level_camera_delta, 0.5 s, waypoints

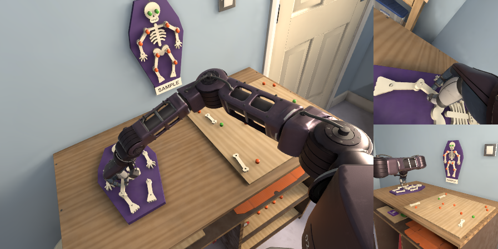R -295 599 372, 3 100 1, -99 3 -11, 3, tips 12 27 104, 14 48 105, 5 37 60, -8 34 53, -18 33 48. Base. Camera 640, -9 69 72, 99 13 0

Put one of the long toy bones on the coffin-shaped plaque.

R500505501500500500498t500501500i500499500m500500499l500500500
